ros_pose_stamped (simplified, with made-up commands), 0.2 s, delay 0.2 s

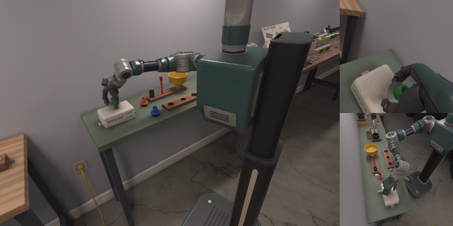R 615 87 920, 0 0 -100, 99 11 0, 44, tips 28 21 123, 26 77 125, 10 83 126, -10 41 58, -22 40 52. Base. Camera -145 574 1389, 53 -66 -54, -80 -60 -6
pose: {position: {x: 0.6147, y: 0.0872, z: 0.9196}, orientation: {x: -0.666, y: -0.746, z: 0.001, w: 0.003}}
gripper: {position: 0.0442}
thumb: {thumb_x: 0.0276, thumb_y: 0.0208, thumb_z: 0.1233}
index: {index_x: 0.0259, index_y: 0.0769, index_z: 0.1251}
middle: {middle_x: 0.0097, middle_y: 0.0830, middle_z: 0.1258}
ring: {ring_x: -0.0098, ring_y: 0.0414, ring_z: 0.0575}
little: {little_x: -0.0219, little_y: 0.0405, little_z: 0.0519}
base: {forward: 0.0000, left: 0.0000, turn_left: 0.000}

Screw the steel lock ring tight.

pose: {position: {x: 0.6159, y: 0.0786, z: 0.9476}, orientation: {x: -0.666, y: -0.746, z: 0.006, w: 0.001}}
gripper: {position: 0.0792}
thumb: {thumb_x: 0.0117, thumb_y: -0.0008, thumb_z: 0.1239}
index: {index_x: 0.0222, index_y: 0.0951, index_z: 0.1249}
middle: {middle_x: 0.0067, middle_y: 0.0924, middle_z: 0.1253}
ring: {ring_x: -0.0098, ring_y: 0.0404, ring_z: 0.0615}
little: {little_x: -0.0217, little_y: 0.0394, little_z: 0.0551}
base: {forward: 0.0000, left: -0.0001, turn_left: -0.002}
